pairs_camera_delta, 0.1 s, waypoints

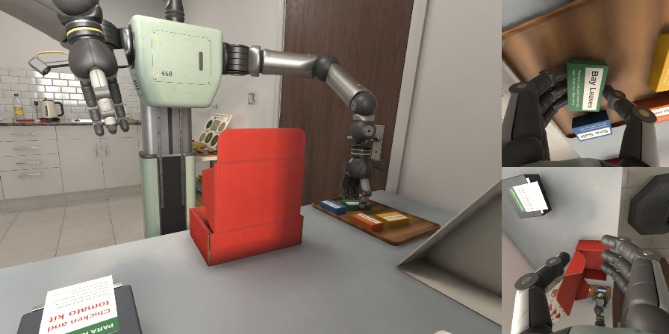R -262 -82 504, 22 97 11, -43 -1 90, 45, tips 0 -32 144, 23 31 146, 0 31 146, -23 31 146. L 348 115 887, -3 99 16, 13 16 -98, 47, tips 0 33 145, 23 -32 146, 0 -32 146, -23 -32 146. Base. Camera 1146, 3 -97 -22

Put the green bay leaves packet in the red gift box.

R: position x=+0 y=+1 z=+0 grip=-1 thumb thumb_x=+0 thumb_y=+0 thumb_z=+0 index index_x=+0 index_y=+0 index_z=+0 middle middle_x=+0 middle_y=+0 middle_z=+0 | L: position x=-6 y=-58 z=-18 rotation rx=+0.0 ry=-0.8 rz=-0.3 grip=-14 thumb thumb_x=+0 thumb_y=-11 thumb_z=-2 index index_x=+0 index_y=+6 index_z=-1 middle middle_x=+0 middle_y=+6 middle_z=-1 ring ring_x=+0 ring_y=+6 ring_z=-1 | base forward=+0 left=+0 turn_left=+0.0
